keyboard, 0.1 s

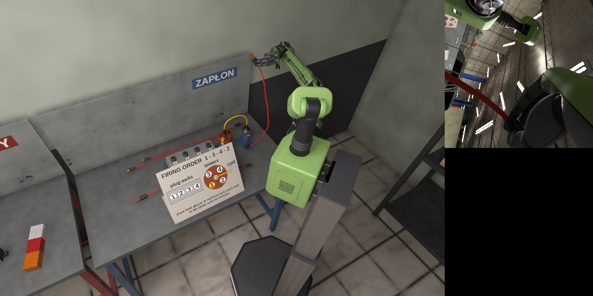R 161 726 1188, -93 -1 -37, 34 -41 -85, 15, tips 14 31 124, 23 61 126, 7 61 125, -10 43 56. Base. Camera 1348, -1 75 67, 100 1 0

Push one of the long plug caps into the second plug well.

> a7 f15 s3 k2 q1 x14 thumb -1 -6 3 index 1 3 2 middle 0 4 3
